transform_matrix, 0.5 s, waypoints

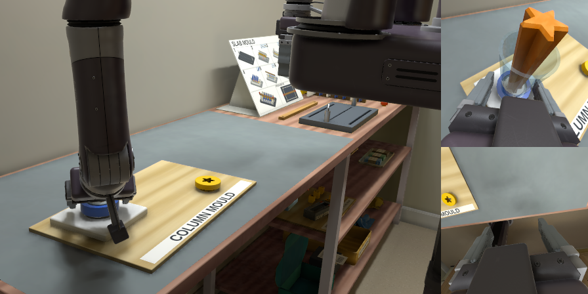R 297 -287 246, 0 0 -100, 0 -100 0, 94. L 446 230 53, 59 -54 -60, -67 -74 0, 81. Base. Camera -110 803 410, 46 -83 -31, -87 -49 5
right matrix: 1.000 0.000 -0.003 0.297 0.000 -1.000 0.001 -0.287 -0.003 -0.001 -1.000 0.246; gripper: 0.094
left matrix: 0.443 -0.671 0.594 0.446 -0.401 -0.741 -0.538 0.230 0.802 0.000 -0.598 0.053; gripper: 0.081
base: 0.000 0.000 0.000

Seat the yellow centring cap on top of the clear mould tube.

right matrix: 1.000 0.000 -0.001 0.296 0.000 -1.000 0.001 -0.286 -0.001 -0.001 -1.000 0.246
left matrix: 0.445 -0.670 0.594 0.374 -0.399 -0.743 -0.538 0.235 0.802 0.003 -0.598 0.093
